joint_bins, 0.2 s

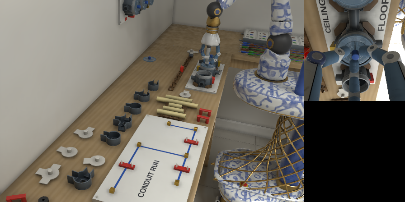R joints 55 13 71 130 -16 48 -121, 369 63 79, -1 0 -100, -85 53 1, 19, tips 0 -17 147, 15 9 147, -15 9 147. Torso joints 490. Base. Camera 241 1546 655, 23 -84 -49, -96 -29 5

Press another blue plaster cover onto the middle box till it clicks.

128 128 128 128 128 128 128 16 128 130 128 126 127 128 131 126 128 128 128 128 128
